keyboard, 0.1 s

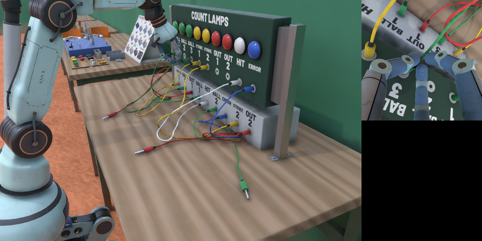R -26 283 1159, 37 92 15, -48 5 88, 9, tips 0 -12 147, 12 7 147, -10 6 147. Base. Camera 473, -1 43 90, 100 3 0

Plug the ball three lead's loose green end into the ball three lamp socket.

> d2 x9 thumb 0 1 0 index -1 -1 0 middle 1 -1 0
